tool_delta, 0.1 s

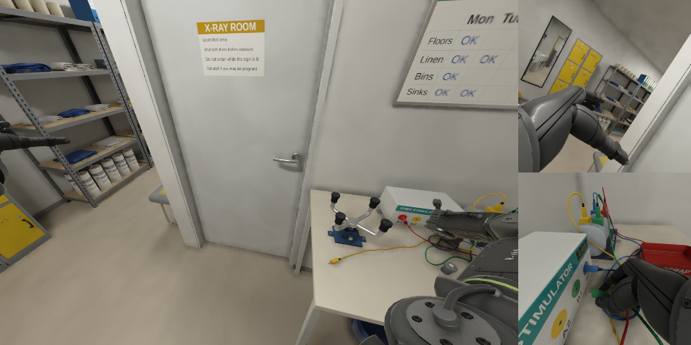R 693 556 440, 18 76 62, 93 8 -37, 1, tips 11 29 104, 13 49 105, 6 37 53, -8 34 48, -18 34 43. L -402 110 293, 2 18 98, 97 23 -6, 81, tips 13 10 103, 18 -89 104, 3 -89 105, -11 -90 102, -24 -88 86. Base. Head -28 33. Camera 604, 0 55 84, 100 0 0

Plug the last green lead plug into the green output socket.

R505504501505503485499t504519493i504480491m500500500r500500500l500500500 L500500500500500500500 B500500500 E501501
